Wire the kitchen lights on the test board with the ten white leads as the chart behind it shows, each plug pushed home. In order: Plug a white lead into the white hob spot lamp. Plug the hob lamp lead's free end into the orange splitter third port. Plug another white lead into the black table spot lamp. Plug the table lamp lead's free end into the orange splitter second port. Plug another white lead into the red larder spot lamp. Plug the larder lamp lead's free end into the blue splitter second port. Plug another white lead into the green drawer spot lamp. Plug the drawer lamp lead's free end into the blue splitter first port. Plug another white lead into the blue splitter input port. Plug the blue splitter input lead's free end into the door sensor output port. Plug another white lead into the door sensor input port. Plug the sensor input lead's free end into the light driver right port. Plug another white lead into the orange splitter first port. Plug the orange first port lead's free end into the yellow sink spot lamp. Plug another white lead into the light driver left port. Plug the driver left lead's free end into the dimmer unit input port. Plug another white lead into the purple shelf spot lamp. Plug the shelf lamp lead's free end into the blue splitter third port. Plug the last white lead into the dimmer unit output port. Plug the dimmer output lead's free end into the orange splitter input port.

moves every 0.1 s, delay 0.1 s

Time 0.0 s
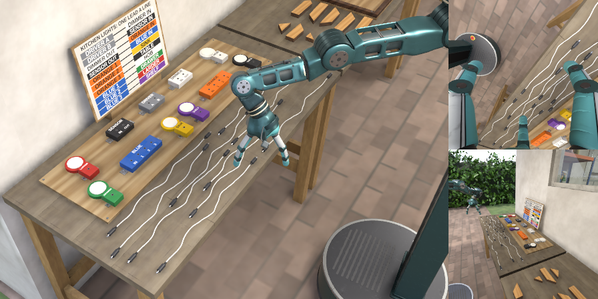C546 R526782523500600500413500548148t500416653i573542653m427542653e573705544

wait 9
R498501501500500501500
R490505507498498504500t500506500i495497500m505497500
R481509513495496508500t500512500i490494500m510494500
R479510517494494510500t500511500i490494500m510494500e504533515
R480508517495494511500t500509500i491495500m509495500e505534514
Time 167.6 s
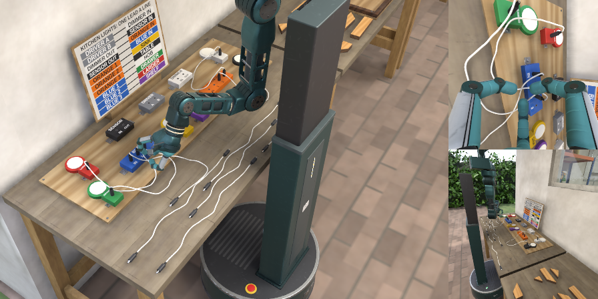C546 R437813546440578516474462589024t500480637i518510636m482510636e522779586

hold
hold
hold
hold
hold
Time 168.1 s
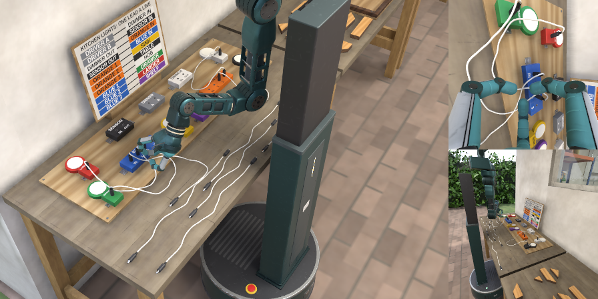C546 R437813546440578516474462589024t500480637i518510636m482510636e522779586

R508499494499504495500
R517499487497509489500
R525499480494514484500
R532500475491518480500
R535504473489520479500
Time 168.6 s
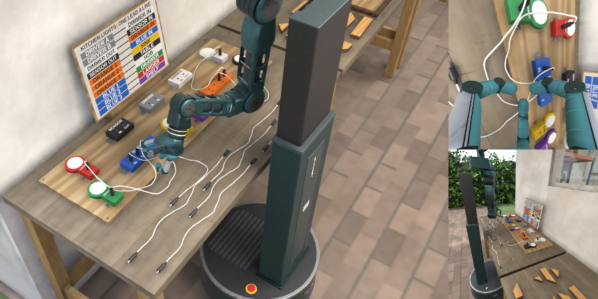C546 R445812541454587519480470593024t500480637i518510636m482510636e518779583

R535509474488520479500
R531517478486519481500
R524523483486518484500
R515521490490513488500
R508514495493508493500
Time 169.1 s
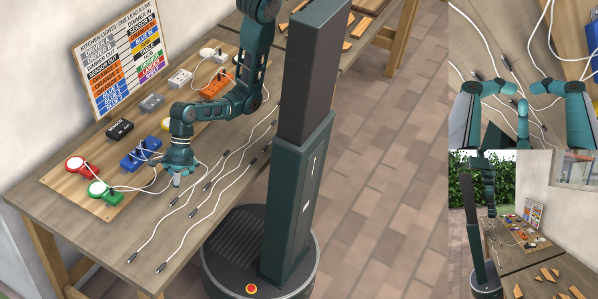C546 R463820528493600506509494599024t500480637i518510636m482510636e518779582

R503507497496504497500
R501503499
hold
hold
R499509498
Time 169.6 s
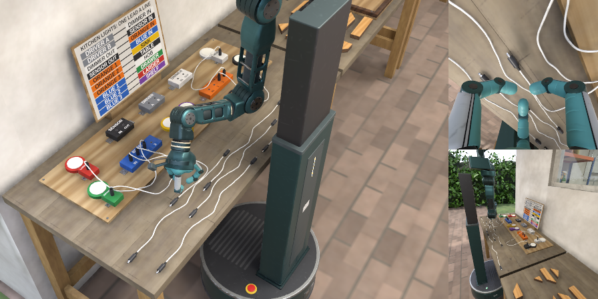C546 R465824526500600500516500599024t500480637i518510636m482510636e519779583

R498519496500501500500
R497526495500502500500
R497527495500502501500
R499521497
R500512500
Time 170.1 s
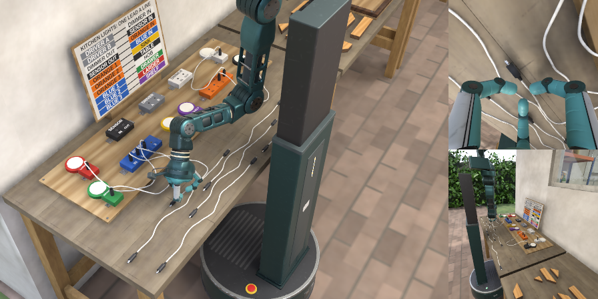C546 R464834524500600500518500598024t500480637i518510636m482510636e519779583

R500505501
hold
R500500500
hold
Rt500502500i498499500m502499500
R500501500t500504500i496498500m504497500
Rt500505500i496497500
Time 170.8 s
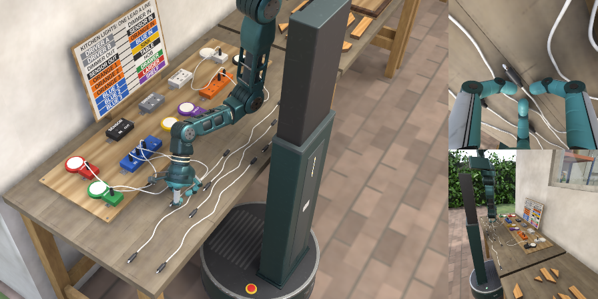C546 R464837524499600500518500598024t500480637i518510636m482510637e519779583

R500501500t500504500i496497500m504497500
Rt500504500i496497500m504497500
Rt500504500i496497500m504497500
Rt500504500i496497500m505497500
Rt500505500i495497500m505497500
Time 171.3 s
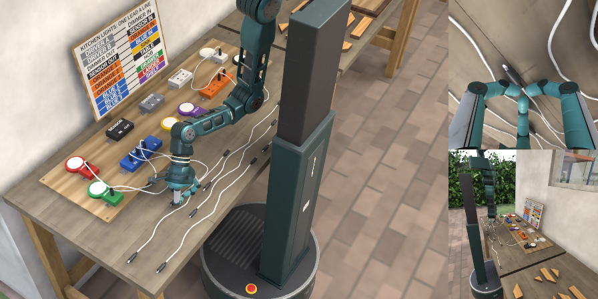C546 R464838524499600500518500598010t500487637i511507637m488507637e519779583

Rt500505500i495497500m505497500
Rt500505499i495497499m505497499
Rt500506499i494497499m506497499
Rt500502498i497498497m503498497
R500500500t500512490i485491486m515491486
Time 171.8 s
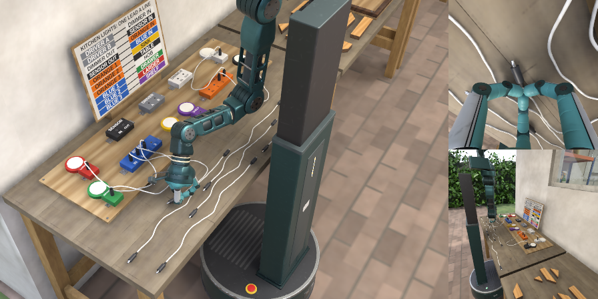C546 R464838524499600500518500598002t500491638i508505639m492505639e519779583

R500497500t500521481i474485471m526485471
R500492500t500526474i469482460m531482459
R499486501t500523477i470483462m530483461
R498482503t500522478i470483463m530483462
R497482504
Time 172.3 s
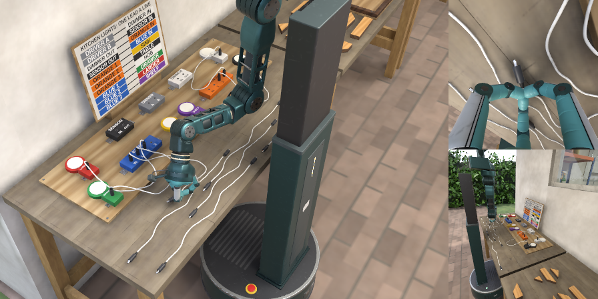C546 R464834524499600500518500598000t500495635i507504636m493504637e519779583

R497484504
R498491502m530483463
hold
R500499500
hold
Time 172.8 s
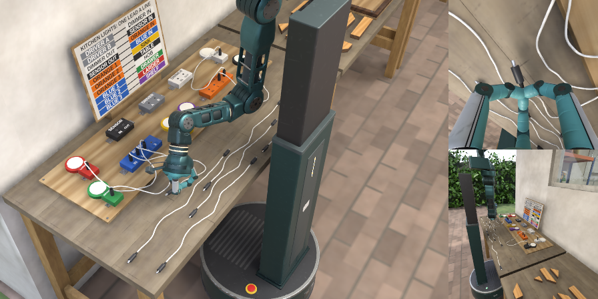C546 R463828525499600500519500598000t500495635i507504636m493504637e518779583

hold
R499496500500495499500
R499489501501488498500
R498479502500479500500
R498470503498472503500
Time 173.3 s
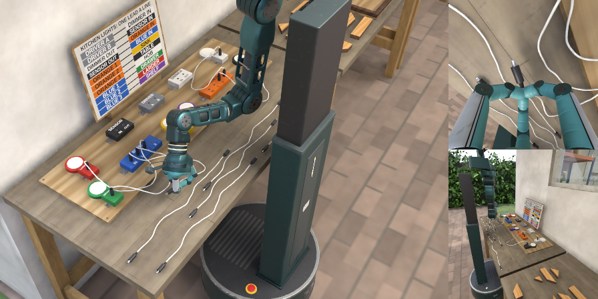C546 R463825526501600501510499599000t500495635i507504636m493504637e516779582

R496465506497470508500
R493464511495471514500
R489469516496474519500
R486477521499477523500
R484487522503478524500
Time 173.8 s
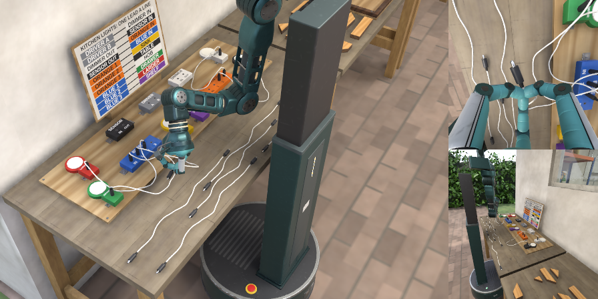C546 R459808530481598491459500591000t500495635i507504636m493504637e515778582

R484494520508479524500
R485498517512479523500
R488500515514478521500
R489501515516478520500
R489501514518478519500
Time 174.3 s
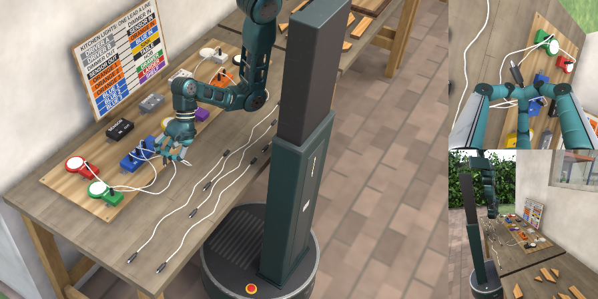C546 R450804540446583490433464565000t500495635i507504636m493504637e522779586

R489501513519478518500
R490501512520479516500
R490501512521479515500
R491501512521478515500t500520480i472484467m528484466
R491500512521478514500t500519481i472484468m528484468
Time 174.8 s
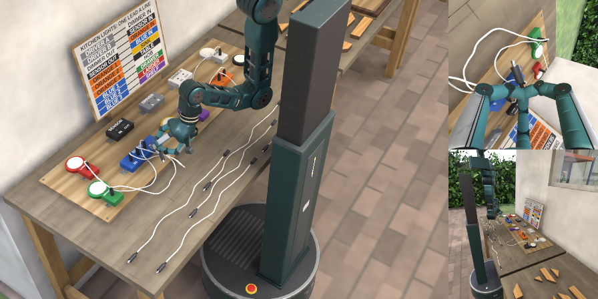C546 R443804548424564489435425510000t500496635i507504636m493504637e528779590

R490500513522478512500
R489500513524478511500t500517485i476486474m525486474
R489500513524479509500t500514488i479488480m521488479
R488501513525479507500t500511491i482490484m518489484
R487501515526479505500t500514488i479488480m521488480
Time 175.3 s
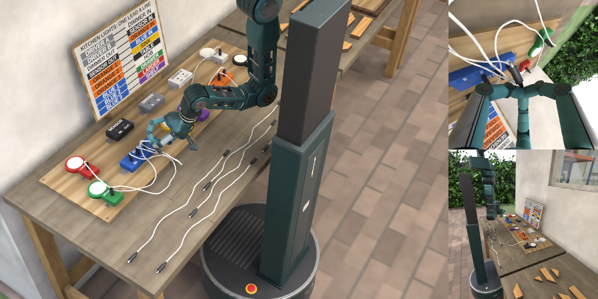C546 R437804555418554481459422453000t500495636i507504637m493504637e531779591

R485499517526479502500t500516485i476486475m524486475
R484499518526479499500t500519483i474485471m526485471
R482499520524479497500t500520480i472484466m528484466
R480499522520479494500t500522477i470483462m530483461
R479500523516479491500t500522477
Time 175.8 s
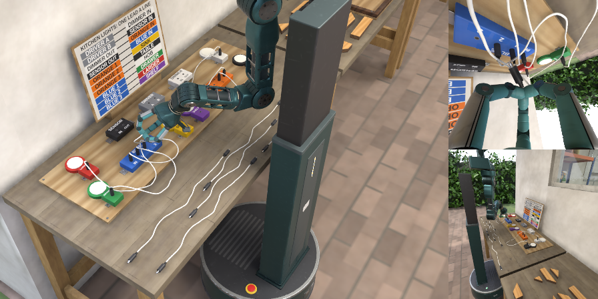C546 R429804565427564476488454412000t500496636i507504637m493504637e525779587

R479500523512479489500
R479500524507477489500
R479500525502474489500
R480503525499471492500
R481506524497468495500
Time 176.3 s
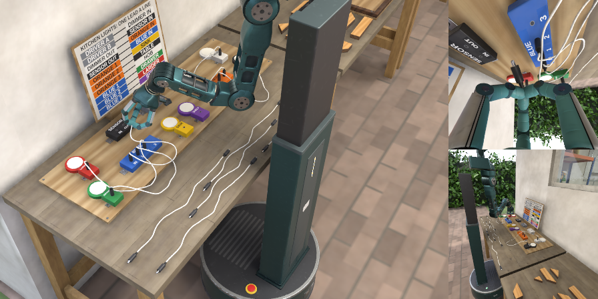C546 R419804577452579462517466407000t500496636i507504637m493504637e510778586

R482510523496467499500
R484513522496467501500
R488516519495468502500
R491518516495471502500
R494516511496477501500
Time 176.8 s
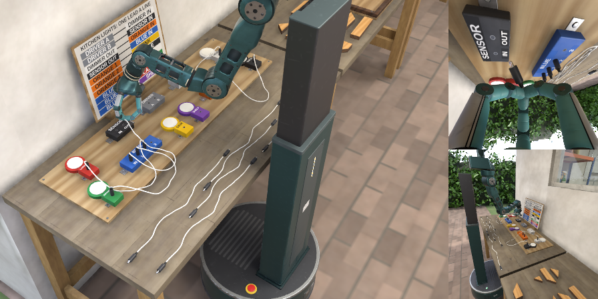C546 R410810588487576437566459437000t500496636i507504637m493504637e492772596

R497512506498485501500
R499506503500493501500m530483462
R501502500500497500500t500520481i473484469m528484468
Rt500517485i476486475m525486475
R500500500t500514488i479488480m521488480
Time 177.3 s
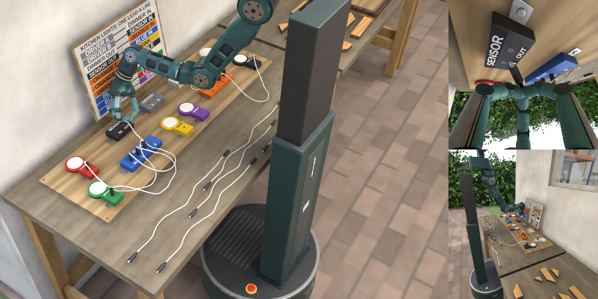C546 R409815592503573432580458457000t500496636i507504637m493504637e484768601

Rt500511491i482490484m518490484
hold
hold
hold
R501503502501501500500
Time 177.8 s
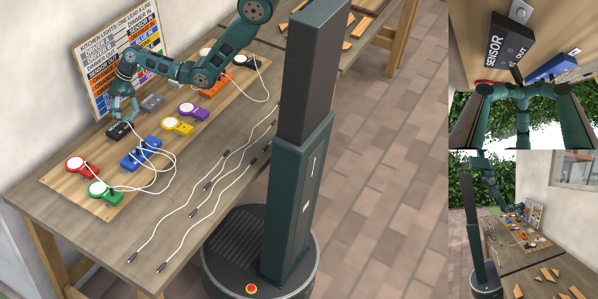C546 R409815592503573432580457457000t500495636i507504638m493504638e484768601

R501506505502501501500
R500507506502500501500
R500506505
R500505501501500500500
R499505496
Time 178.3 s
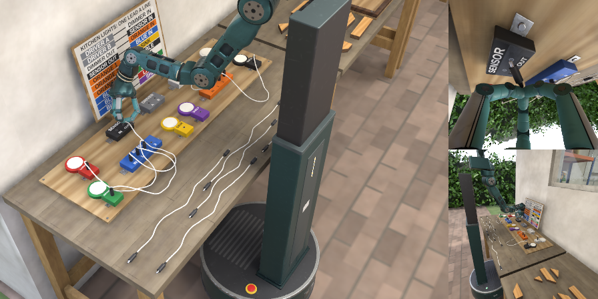C546 R409818594502575434580459456000t500495636i507504638m493504638e484768601

R499505494
R499504494
R499503497502501500500
R500502501505501501500
R500500503508501502500
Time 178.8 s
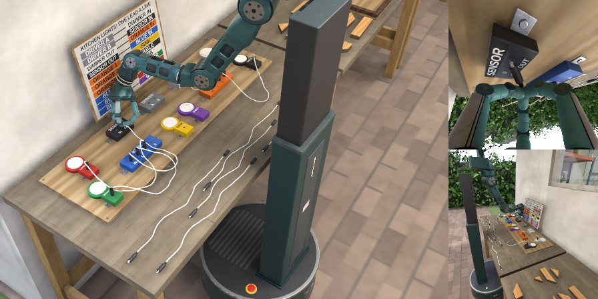C546 R408821592501577436580461454000t500495636i507504638m493504638e484768600

R499499504510501502500
R498499504513501502500t500513489i480489482m520489482
R498500505514502502500
R498500505515502502500t500515487i478487478m523487478
R497501506515502502500t500517484i475486474m525486474
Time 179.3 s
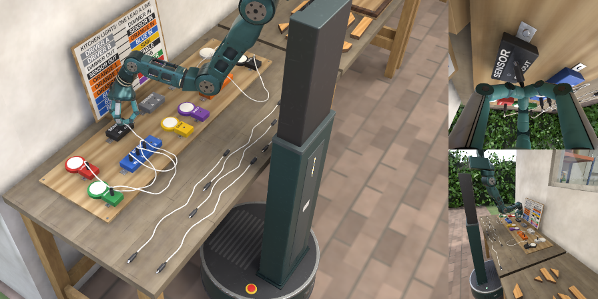C546 R408820594496589454580475445000t500495636i507504638m493504638e487770596

R498503507515502502500t500519481i473484469m527484469
R498504508516502502500t500521479i471483465m529483465
R498506508516502502500t500523476i469482461m531482461
R498507508515502502500
R499508508515502501500
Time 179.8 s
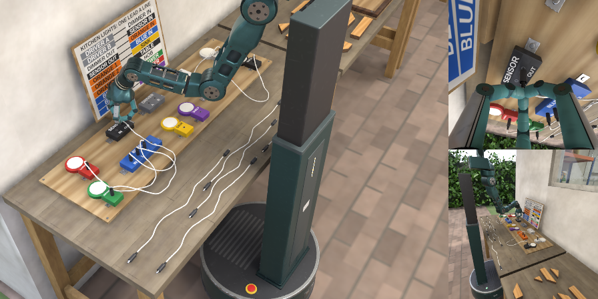C546 R406819598490598482578497438000t500496636i507504637m493504637e490772591

R499509507514502501500
R500509505509501500500
R502510503
R503510502500500499500
R503512501
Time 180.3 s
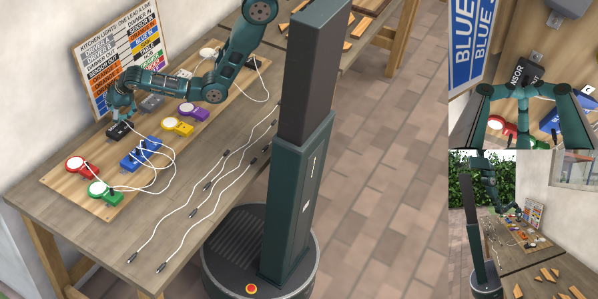C546 R405821601487599499577509436000t500496636i507504637m493504637e491773588

R502516501
R502520501
R502519501t500522477i469482462
Ri470482463m530482463
Ri470482464
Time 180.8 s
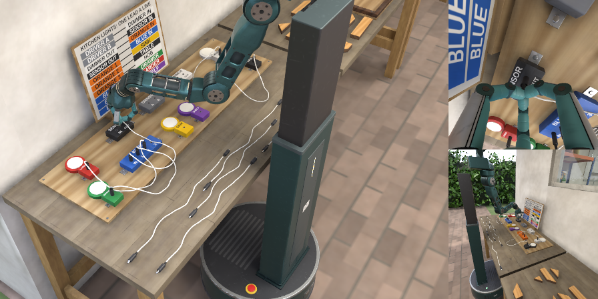C546 R405822600486599499577511437000t500496635i507504636m493504636e492773588

hold
R502515502t500521478i470483465m530483464
R501508501t500514485i477487476m523487475
R500500501t500497496i495497492m505497492
R500499501t500485501i509505500m491505500
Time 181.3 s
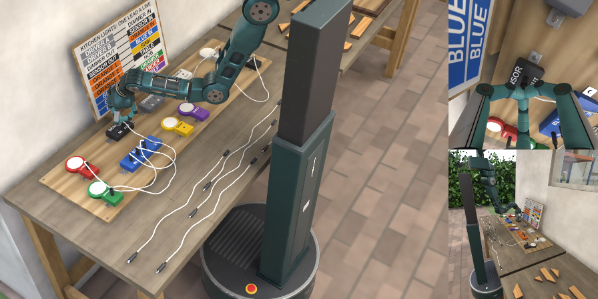C546 R405822600487599499577510437000t500496635i507504636m493504636e492773588

Rt500483502i512507501m489507501
Rt500483504i512507504m487508503
R502498500t500494501i509505503m493504502
R503488499i502501501m498501501
R507479497t500502500
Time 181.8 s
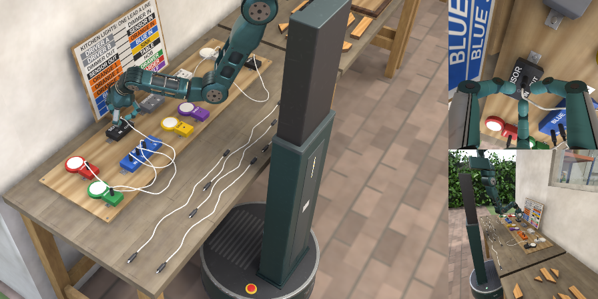C546 R406821601488599499577509436028t500478637i520511637m481511637e492773588

R524479490500499499500i498499500m501499500
R541485483500498498500
R551492480500498498500
R554497479500498498500
R554500479500498497500
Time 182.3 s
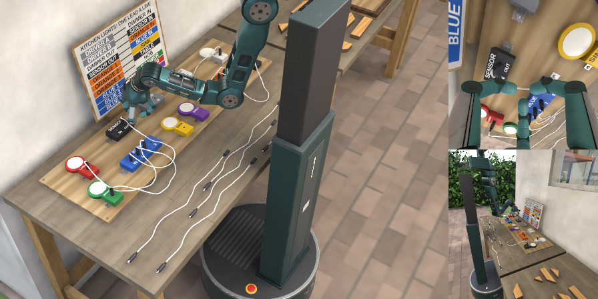C546 R427812592490599499579507439024t500479637i518510637m482510637e509778586

R552501479500498497500
R552501479500498497500
R553501479500498497500
R553501479500498497500
R553501479500498497500
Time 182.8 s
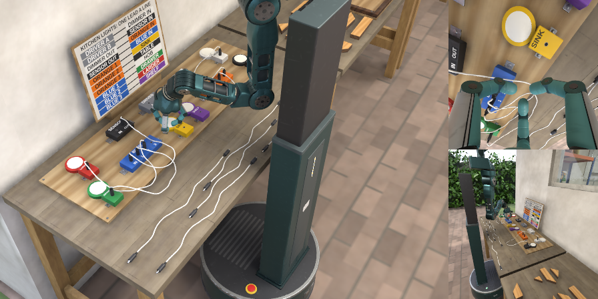C546 R456812580494600499581505442024t500479637i518510637m482510637e533779590

R553501479
R552502479500498498500
R552505479500498497500
R551509479500498497500
R546518482500498497500
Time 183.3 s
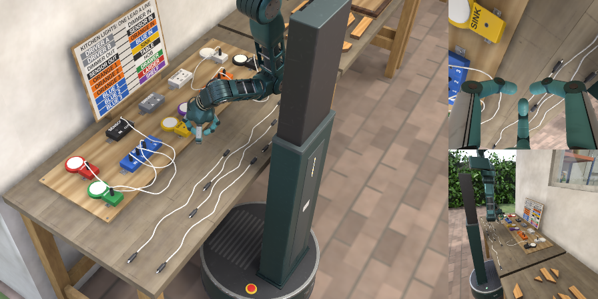C546 R482814570497600500583503444024t500479637i518510637m482510637e543775604

R538525485500499497500
R525523490500499498500
R514517494500499498500
R506510497
hold
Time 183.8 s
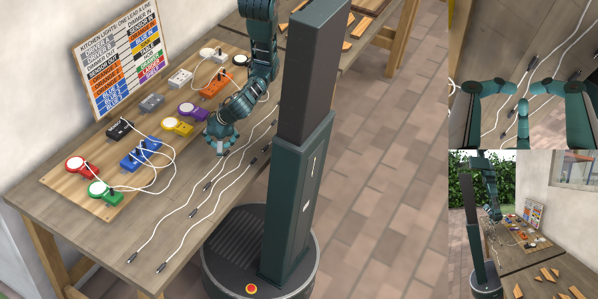C546 R496824565499600500584501446024t500479637i518510637m482510637e535773616

hold
hold
R504505505t500496500i503502500m497502500
R507510511
R510514515500501500500
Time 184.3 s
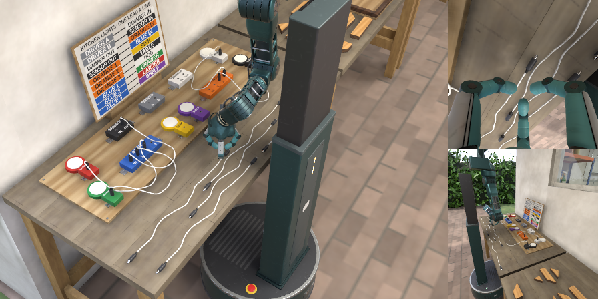C546 R498826566500600500584500446027t500478637i519511637m481511637e535773617

R512517516
R510519514500501500500
R506519510
R503515505
R501509501
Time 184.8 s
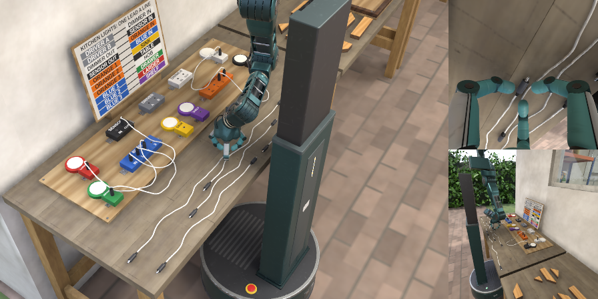C546 R502835573500600500583500445032t500476637i521512637m479512637e535769626

R500504500
hold
hold
R500501500t500504500i497498500m503498500
R500502500t500507500i495497500m505497500
hold
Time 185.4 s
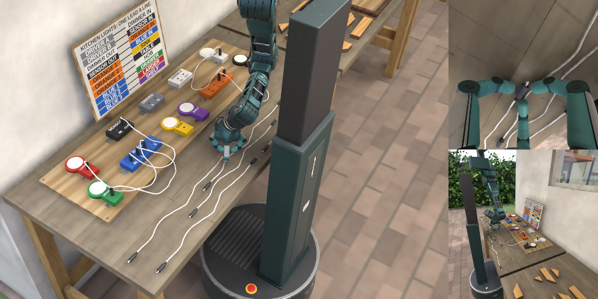C546 R502837573500600500583500445028t500478637i520511637m480511637e535769626

Rt500504500i495497500m505497500
Rt500504500i495497500m505497500
Ri495497500m505497500
Rt500499499i500500499m502499499
Rt500503497i495497496m505497496
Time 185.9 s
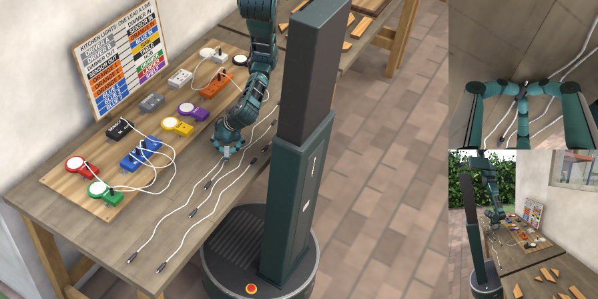C546 R502837573500600500583500445015t500483638i514508638m486508638e535769626

Rt500507495i491495493m509495493
Rt500510495i489493493m511493492
Rt500508496i492495495m509495494
hold
R500496500i493496494
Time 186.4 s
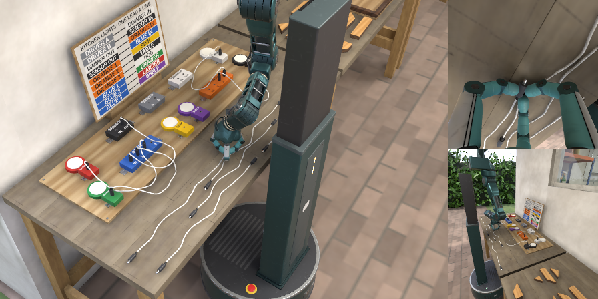C546 R502837573500600500583500445011t500483636i510506636m489507636e535769626

R500491500
R497487501
R492487503t500509495i492495493m509495493
R488493505
R487500506
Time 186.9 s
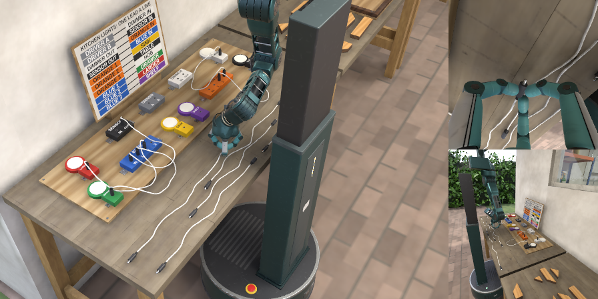C546 R500832574500600500583500445011t500483636i510506636m489507636e538769626

R489507505
R493511503
R496510501
R499507501
R500504500
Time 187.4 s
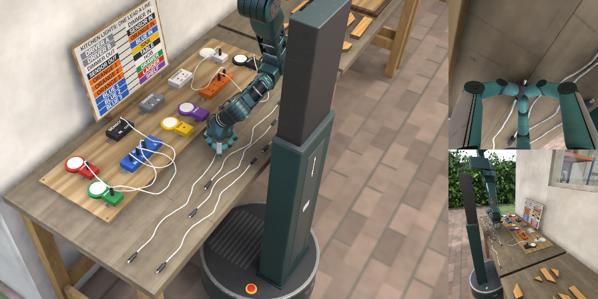C546 R496836576500600500583500445011t500483636i510506636m489507636e545769621

R500501500
hold
hold
R500501500t500507496i493496495m507496495
Rt500502499i498499499m503499499
R500501500t500499500i501500500m499500500
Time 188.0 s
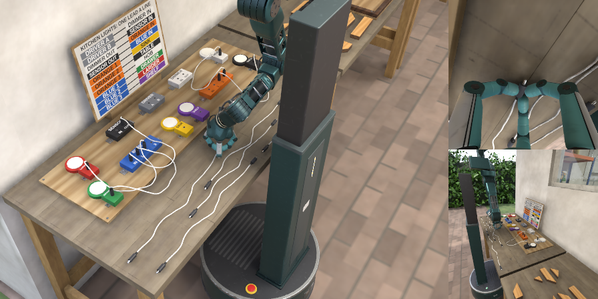C546 R496837576500600500583500445011t500483636i510506636m489507636e545769621

Rt500499500i501501500m499501500
Rt500498500i502501500m498501500
R500498499t500498500i503502500m497501500
R499489497t500494500i507504500m494504500
R496480494t500495500i508504500m493504500
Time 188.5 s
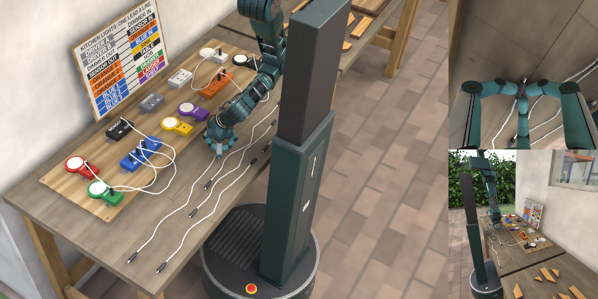C546 R496836576500600500583500445017t500480637i513507636m486508636e545769621

R492473486t500498500
R488471479
R489479481
R492489487
R497496493
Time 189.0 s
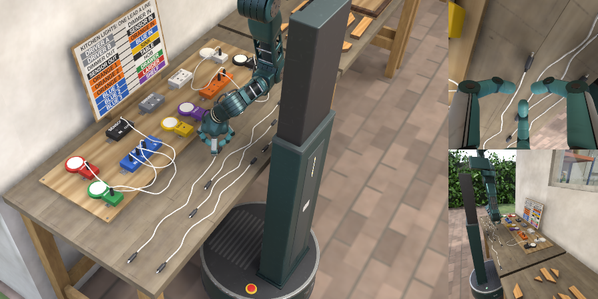C546 R491824568500600500583500445029t500477637i520511636m480512636e541773615

hold
hold
hold
R501506502500498500500t500503500i498499500m502499500
R502513504500494500500t500503499i498499499m503498499
